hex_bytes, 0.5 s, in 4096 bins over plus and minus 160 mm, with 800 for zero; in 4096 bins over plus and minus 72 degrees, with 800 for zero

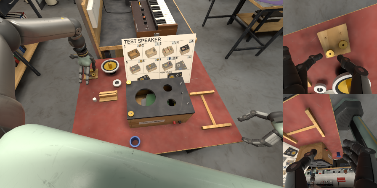R 430 509 146, -57 82 7, -12 0 -99, 70, tips 0 -45 145, 23 44 147, 0 43 147, -23 43 147. L -331 619 563, -1 100 -1, 24 1 97, 39, tips 0 29 145, 23 -102 129, 0 -28 147, -23 -102 129. Base. Camera 1473, 0 85 53, 100 0 0

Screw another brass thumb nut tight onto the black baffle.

80080080080080080070080080080080080080080080080080080080080D81282F7FE8007DBB15800800800800800800800800800800800800800800800
